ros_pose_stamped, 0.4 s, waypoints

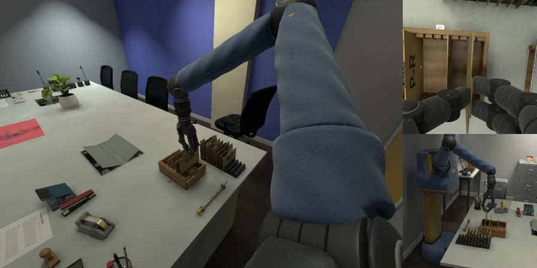R 673 -516 962, -5 -6 -100, -99 -9 6, 0, tips 0 -8 176, 15 10 178, -15 10 177. Base. Head -44 31. Camera 120 -71 1490, 61 -60 -52, -70 -72 0
pose: {position: {x: 0.6732, y: -0.5165, z: 0.9625}, orientation: {x: 0.737, y: -0.675, z: -0.001, w: 0.039}}
gripper: {position: 0.0000}
thumb: {thumb_x: 0.0000, thumb_y: -0.0082, thumb_z: 0.1755}
index: {index_x: 0.0152, index_y: 0.0096, index_z: 0.1775}
middle: {middle_x: -0.0152, middle_y: 0.0100, middle_z: 0.1769}
base: {forward: 0.0000, left: 0.0000, turn_left: 0.000}
head: {pan: -0.773, tilt: 0.536}

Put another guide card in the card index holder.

pose: {position: {x: 0.6750, y: -0.5148, z: 0.9538}, orientation: {x: 0.734, y: -0.678, z: 0.003, w: 0.044}}
gripper: {position: 0.0006}
thumb: {thumb_x: 0.0000, thumb_y: 0.0184, thumb_z: 0.1594}
index: {index_x: 0.0152, index_y: -0.0124, index_z: 0.1664}
middle: {middle_x: -0.0152, middle_y: -0.0107, middle_z: 0.1668}
head: {pan: -0.772, tilt: 0.536}
